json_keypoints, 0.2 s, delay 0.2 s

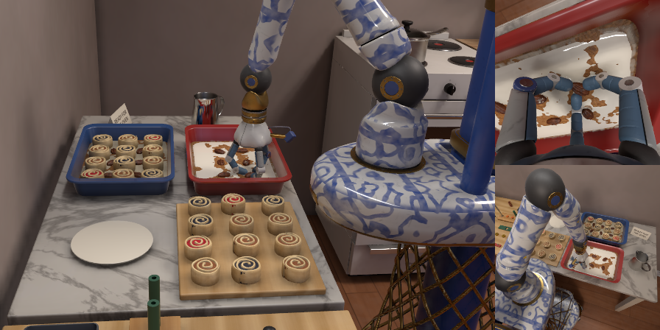R 324 -190 11, -1 0 -100, 74 68 0, 18, tips 0 -17 132, 16 8 132, -16 7 132. Base. Camera 539 1087 631, -14 -90 -41, -99 14 5
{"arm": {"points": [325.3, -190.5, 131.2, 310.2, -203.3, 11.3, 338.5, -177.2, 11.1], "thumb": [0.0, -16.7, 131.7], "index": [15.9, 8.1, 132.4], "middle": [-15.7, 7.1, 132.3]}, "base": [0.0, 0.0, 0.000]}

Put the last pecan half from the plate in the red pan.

{"arm": {"points": [325.5, -190.4, 131.0, 304.1, -208.9, 11.1, 344.6, -171.6, 10.8], "thumb": [0.0, -26.2, 132.4], "index": [22.9, 13.2, 132.3], "middle": [-22.7, 13.2, 132.1]}}
